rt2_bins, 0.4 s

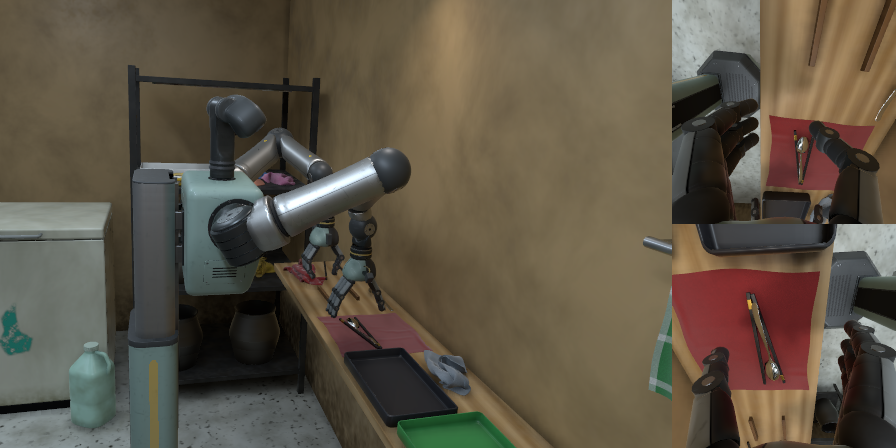R 423 -47 105, 0 0 -100, -100 -3 0, 126, tips 0 -76 145, 23 75 146, 0 74 147, -23 74 147. L 393 203 132, 1 0 -100, 100 2 1, 59, tips 0 39 145, 23 -38 146, 0 -38 147, -23 -37 147. Base. Camera -105 -1449 691, 30 93 -23, 95 -29 6

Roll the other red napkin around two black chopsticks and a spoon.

0 128 147 127 128 128 128 0 128 128 128 128 128 128 128 128 128 128 128 128 128 128 128 128 128 128 134 128 128 128 128 128 128 128 128 128 128 128 128 129 109 128
